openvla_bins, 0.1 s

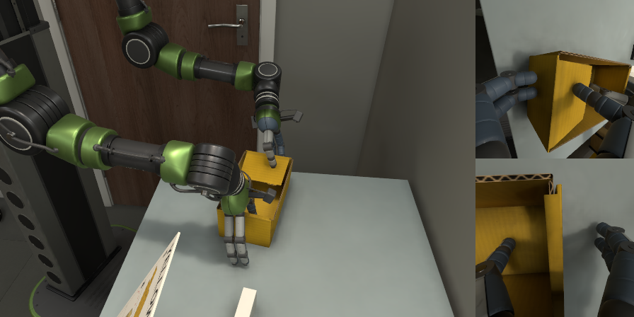R 20 166 829, 21 84 51, -26 55 -80, 115, tips 0 -67 145, 12 65 147, -12 66 147. L 94 20 950, 15 99 3, -25 7 -97, 44, tips 0 31 130, 12 -30 131, -12 -30 131. Base. Camera 1476, -1 -80 -61

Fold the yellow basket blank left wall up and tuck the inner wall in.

128 128 128 128 128 128 202 128 128 128 128 128 128 128 128 128 128 131 130 139 130 121 90 128 128 128 128 128 128 128 128 128 128 128 128
